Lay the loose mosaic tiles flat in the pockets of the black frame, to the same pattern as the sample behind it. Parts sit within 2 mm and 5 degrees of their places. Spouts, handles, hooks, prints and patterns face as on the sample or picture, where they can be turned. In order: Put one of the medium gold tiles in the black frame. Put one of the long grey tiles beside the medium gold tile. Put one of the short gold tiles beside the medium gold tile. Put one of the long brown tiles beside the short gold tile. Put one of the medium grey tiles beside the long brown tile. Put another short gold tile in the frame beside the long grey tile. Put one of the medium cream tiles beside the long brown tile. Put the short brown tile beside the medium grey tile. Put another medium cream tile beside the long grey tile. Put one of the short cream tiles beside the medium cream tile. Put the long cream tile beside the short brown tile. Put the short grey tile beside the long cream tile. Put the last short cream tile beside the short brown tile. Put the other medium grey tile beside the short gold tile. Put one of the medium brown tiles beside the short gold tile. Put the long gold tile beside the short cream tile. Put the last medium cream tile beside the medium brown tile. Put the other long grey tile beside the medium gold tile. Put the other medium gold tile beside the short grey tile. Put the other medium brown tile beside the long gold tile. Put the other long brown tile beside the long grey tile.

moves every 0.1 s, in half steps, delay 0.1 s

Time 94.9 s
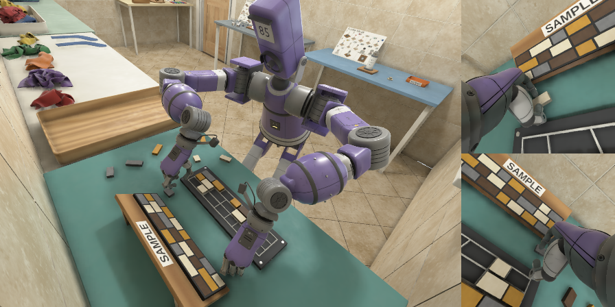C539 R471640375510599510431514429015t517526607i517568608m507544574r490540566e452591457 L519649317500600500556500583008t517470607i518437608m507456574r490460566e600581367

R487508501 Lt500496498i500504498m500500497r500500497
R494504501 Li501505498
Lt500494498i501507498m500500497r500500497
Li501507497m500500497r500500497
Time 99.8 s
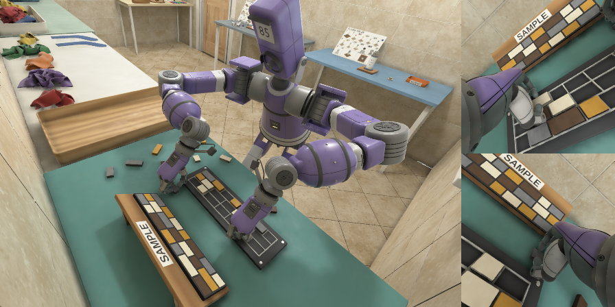C539 R468649375500600500432500427009t517530606i518563608m507544572r490540563e450595461 L524645338508599507573490568009t517470607i518438608m507455563r490456555e609577368

Rm500500497 Lt500503500i500498500
Rm500500497r500500497 Lt500503501i500497500
Rm500500497r500501497 Lt500503500i499495500m500501505r500502504
Lm500502507r500503506
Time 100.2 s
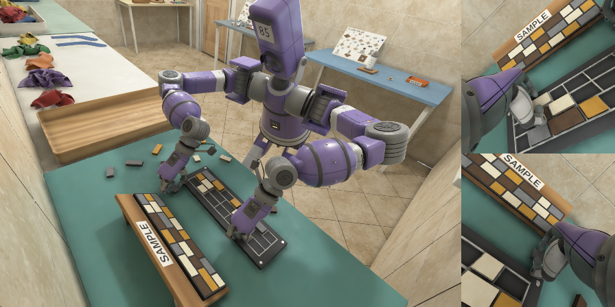C539 R468649375500600500432501427008t517530607i518562608m507544568r490540560e450595461 L524645338508599507573490568013t517473607i518435608m507455563r490456555e609577368

Rm500500497r500501498 Lt500500499m500502507r500502507
Lm500500506r500501506
hold
Rm500501498r500501499 Lr500500503
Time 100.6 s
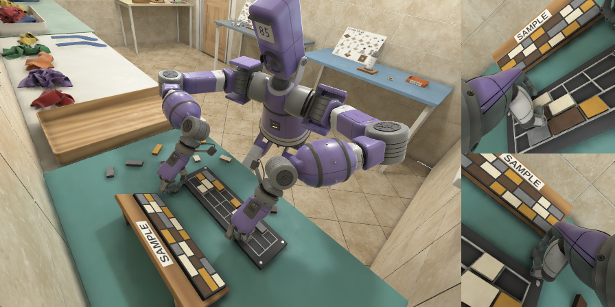C539 R468649375500600500432501427008t517530607i518562608m507544565r490542557e450595461 L524645338508599507573490568015t517474607i517432608m507457571r490459563e609577368

Lm500500501
Lr500500501
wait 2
R500492500 L500490500e502488504
R501482498 L503480499
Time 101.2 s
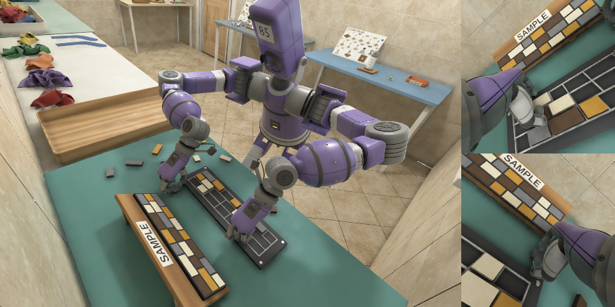C539 R468649375500600500432501427009t517530607i518563608m507545563r490543556e450595461 L524645338508599507573490568015t517474606i517432608m507457574r490459566e609577368

R513470492500502500500 L516470498499502502500e524496504
R531464482 L535468495499504502500e544512503
R556458468501502498500 L562470487498508503500
R571456459502504497500 L581480485497510505500
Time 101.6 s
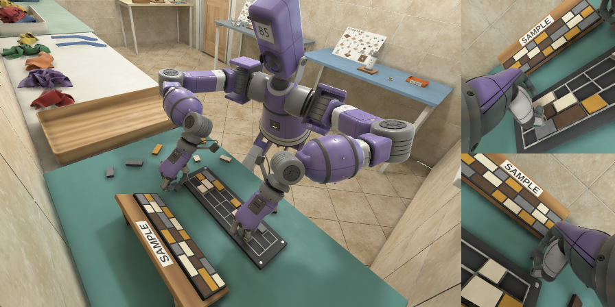C539 R471643374501600500431501428009t517530607i518562608m507545563r490543556e451592458 L527640338507600506574491567015t517474606i517431608m507457574r490459566e614577369

R583466452505506496500 L593488481494512508500
R587482450505506496500 L594496482494512508500
R588492449502504497500 L583500484497510505500
R588498449502504497500 L567500487498508503500
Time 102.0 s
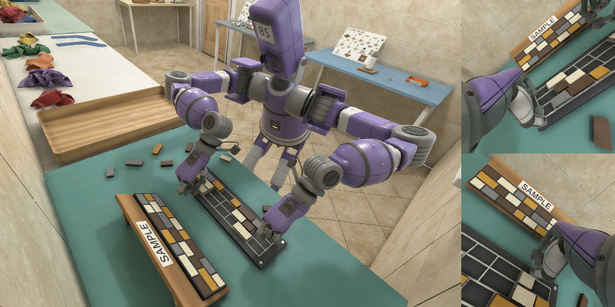C539 R487637364503600503429505430009t517530607i518562608m507545563r490543556e462589444 L545637334502600502579497561015t517474606i517431608m507457574r490459566e634582374

R585500449502506497500 L544500491498506503500
R585504449503506495500 L528502495
R575512457502504497500 L512502496500502500500
R560522466502502497500 L504500498
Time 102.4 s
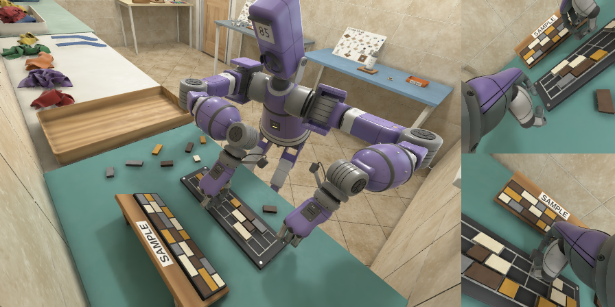C539 R506636354506600506426508433009t517530607i518562608m507545563r490543556e478589430 L556637332500600500582500557015t517474606i517431608m507457574r490459566e643586379

R537522477
R523514487
R512506493
hold
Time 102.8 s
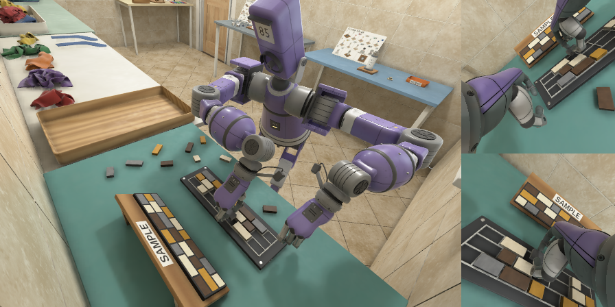C539 R515640348508599507426510434009t517530607i518562608m507545563r490543556e487591425 L556637332500600500582500557015t517474606i517431608m507457574r490459566e643586379

R498502499500502500500
hold
R500500500
hold
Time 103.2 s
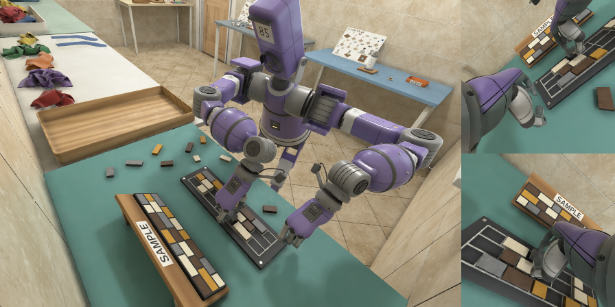C539 R516641348508599507425510435009t517530607i518562608m507545563r490543556e488591424 L556637332500600500582500557015t517474606i517431608m507457574r490459566e643586379

hold
R502506501
R501512503
R499516502
R500516500500502500500
R500514500
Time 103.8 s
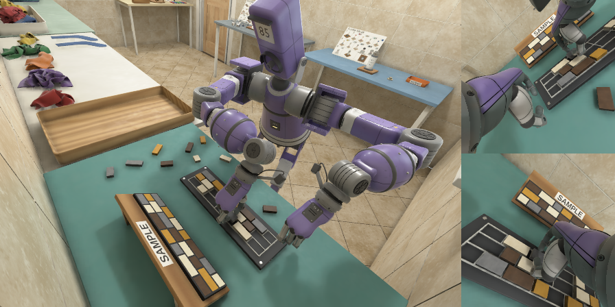C539 R516643348508599507425510434009t517530607i518562608m507545563r490543556e488592424 L556637332500600500582500557015t517474606i517431608m507457574r490459566e643586379

R500510500
R501506498
R501504496
R501502496
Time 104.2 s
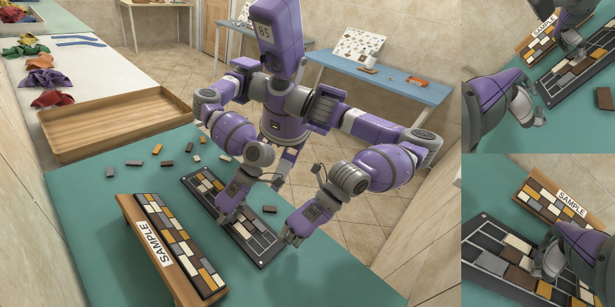C539 R516645348508599507425510435009t517530607i518562608m507545563r490543556e488593424 L556637332500600500582500557015t517474606i517431608m507457574r490459566e643586379

R499502494t501505498i501495498
R501502496t500502499i500498499
Rt500499500i500501500
Rt500498500i500502500
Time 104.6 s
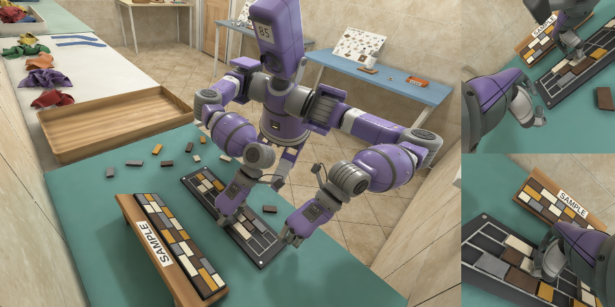C539 R516645347508599507425510435009t517530607i518562608m507545563r490543556e489593424 L556637332500600500582500557015t517474606i517431608m507457574r490459566e643586379

R500500500t500497500i500503500
R499500502t500497500i500504500m500500501r500500501
Ri500504500m500499505r500499505
Rm500499506r500499505
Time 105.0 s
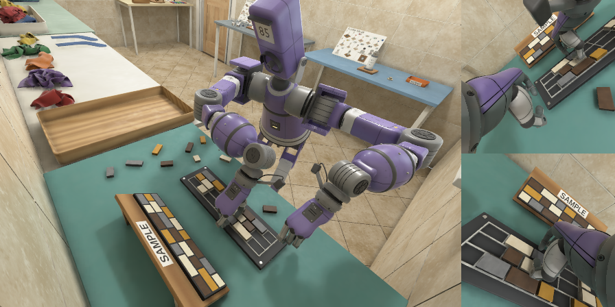C539 R516645347508599507425510435013t517527607i518565608m507545563r490543556e489593424 L556637332500600500582500557015t517474606i517431608m507457574r490459566e643586379

Rm500500506r500499505
Rm499500506r500499505
Rm499500505r500499504
hold
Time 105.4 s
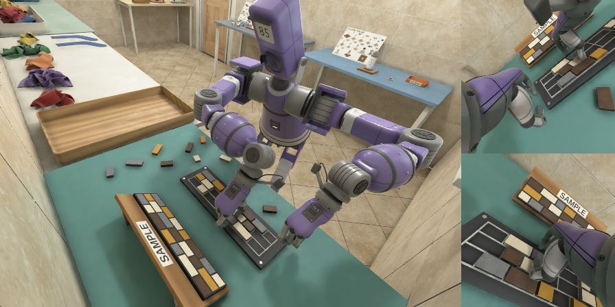C539 R516645347508599507425510435015t517526607i518568608m506544571r490541563e489593424 L556637332500600500582500557015t517474606i517431608m507457574r490459566e643586379

hold
R500490500r500500501
R499480502 L499500502
R486470507 L489500512
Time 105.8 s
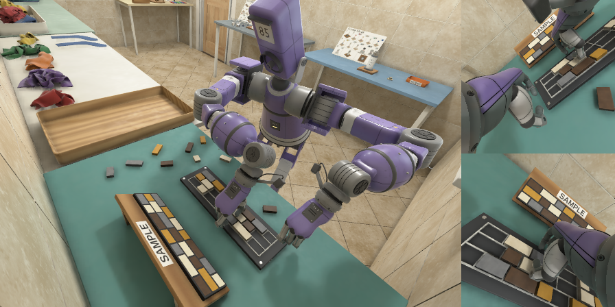C539 R516644347508599507425510435015t517526607i518568608m506544574r490540566e489593424 L556637332500600500582500557015t517474606i517431608m507457574r490459566e643586379

R469464513500502500500 L476500528
R445458521499506502500 L457500548500502500500
R425458529499506502500 L442500564500504500500
R415470532499506502500 L435500572500504500500
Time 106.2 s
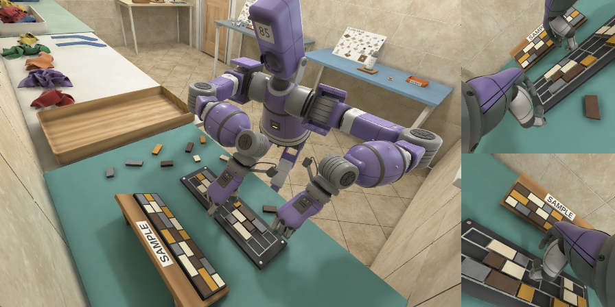C539 R507636350507600506423509437015t517526607i518568608m506544574r490540566e484589427 L550637339500600500583500556015t517474606i517431608m507457574r490459566e642585378

R410484536501508503500 L430500578500504500500
R410494536501508503500 L430500578500504500500e449478480
R409498535499508502500 L430500578500504500500e441474480
R409500535499508502500 L430500578500504500500e434478480
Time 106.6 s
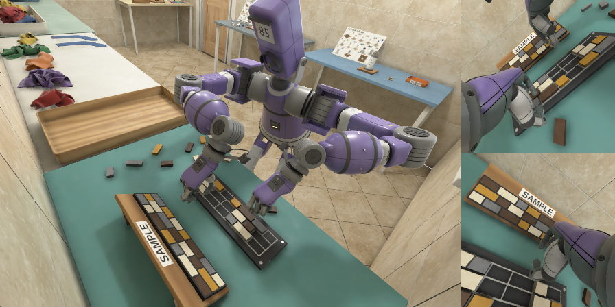C539 R489633358506600505420508441015t517526607i518568608m506544574r490540566e471587436 L535637355500600499584500554015t517474606i517431608m507457574r490459566e633582374

R409502538499508502500 L429502580502504501500e429482481
R410500536499508502500 L431500577502504501500e424480484
R409500535499508502500 L430500578500504500500e414480488
R410500536498508503500 L430500578500504500500e411480493
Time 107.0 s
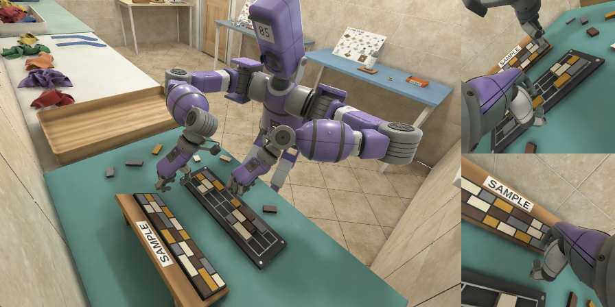C539 R469633365505600503416506446015t517526607i518568608m506544574r490540566e460587446 L521637372500600500586500552015t517474606i517431608m507457574r490459566e617578370

R410500536498508503500 L429500580500504500500
R412498534499508502500 L431500577500504500500
R409500535501508503500 L430500578
R410502536501508503500 L431500577502504501500e404488517
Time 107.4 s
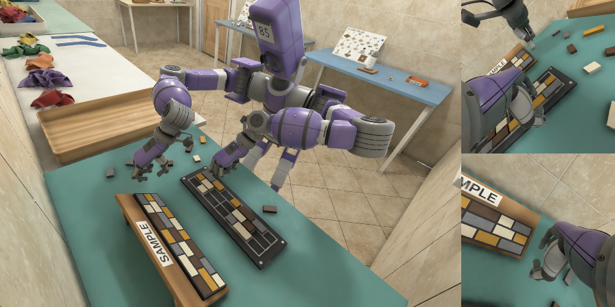C539 R450633373504600502413504451015t517526607i518568608m506544574r490540566e453588457 L506637388501600500587500549015t517474606i517431608m507457574r490459566e597574369

R409500535498508503500 L430500578499504502500e400486526
R410500536498508503500 L430506578499504502500e402494530
R409504538499508502500 L431514577500504500500e405504533
R412520534499508502500 L443520563502504501500e421514531
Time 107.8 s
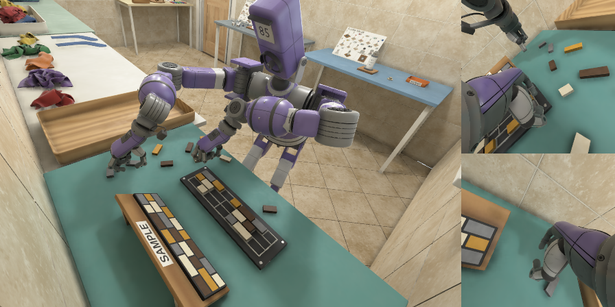C539 R431633380502600501410502456015t517526607i518568608m506544574r490540566e448589466 L491638405500600499588500547015t517474606i517431608m507457574r490459566e576572374

R413538533498508503500 L454526551e440516524
R427542530499508504500 L470522533
R440532524 L481514521500502500500
R460522516499504502500 L492508509
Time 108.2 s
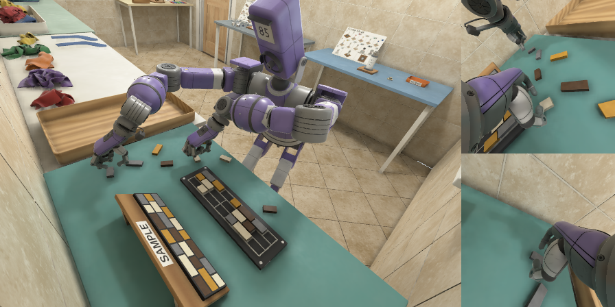C539 R414640387500600500408500461015t517526607i518568608m506544574r490540566e446592472 L482643415500600500589500546015t517474606i517431608m507457574r490459566e562575379

R477514509
R488508504 L500500500
hold
hold
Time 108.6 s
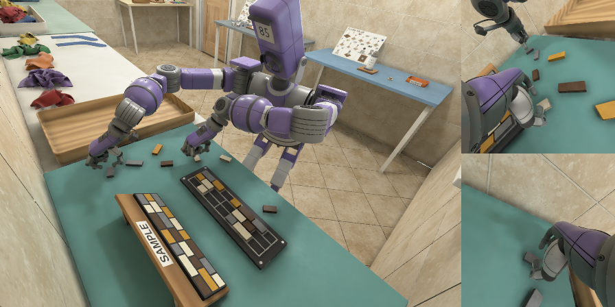C539 R409643389500600500408500462015t517526607i518568608m506544574r490540566e445594473 L481643415500600500589500545015t517474606i517431608m507457574r490459566e561576380

L500500500
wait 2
L500510500
L500520500
L500524500
L500522500
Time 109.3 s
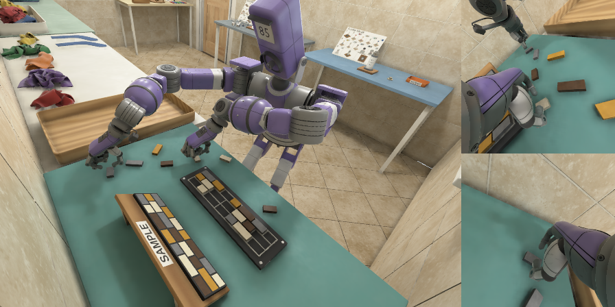C539 R409643389500600500408500462015t517526607i518568608m506544574r490540566e445594473 L481645415500600500589500545015t517474606i517431608m507457574r490459566e560577380

L500516500
L500512500
L500506500
hold
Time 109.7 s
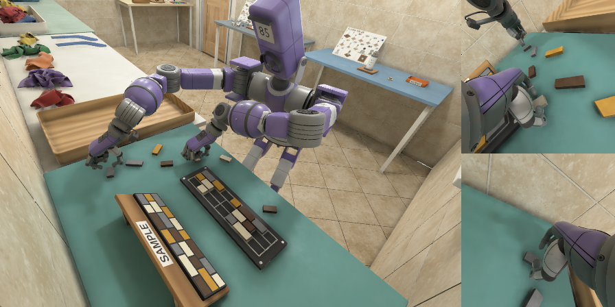C539 R409643389500600500408500462015t517526607i518568608m506544574r490540566e445594473 L481649415500600500589500545015t517474606i517431608m507457574r490459566e559579380

hold
Lt500497500i500503500
Lt501495500i501505500
Li501505500
Lt500497500i501505500
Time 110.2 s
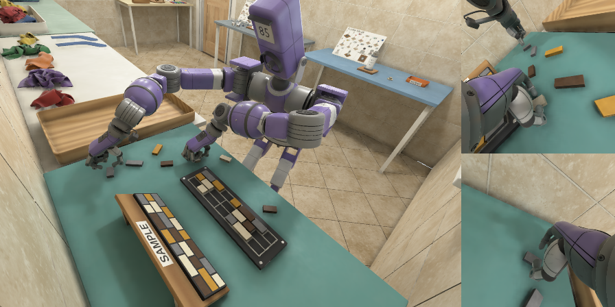C539 R409643389500600500408500462015t517526607i518568608m506544574r490540566e445594473 L481649416500600500589500545011t517472607i517434608m507457574r490459566e559579380

Li501505500
Lt500502499i500502499
Lt500499498i500503497m500500498r500500498
Lt500498498m500500497r500500497
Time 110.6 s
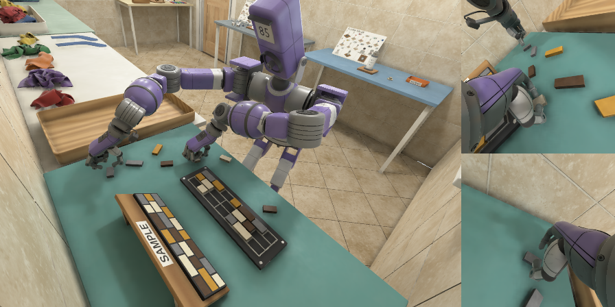C539 R409643389500600500408500462015t517526607i518568608m506544574r490540566e445594473 L481649416500600500589500545008t517471607i518438609m507457574r490459566e559579380

Lt500497499i500502499m500500497r500500497
Lt500495499i501505499m500500497r500500497
Lt500495498i501506498m500500497r500500497
Lt500494497i501508497m500500497r500500497
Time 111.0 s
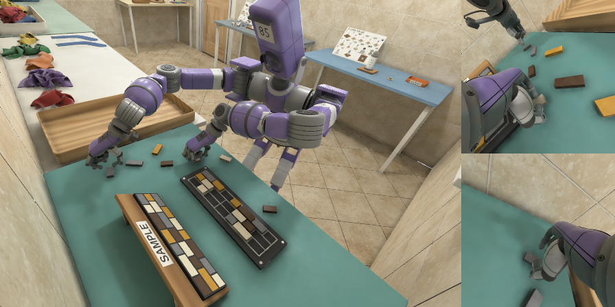C539 R409643389500600500408500462015t517526607i518568608m506544574r490540566e445594473 L481649416500600500589500545008t518470606i518437608m507457570r490459563e559579380

Lm500500497r500500497
hold
L500492500m500500497r500499497
L502482497
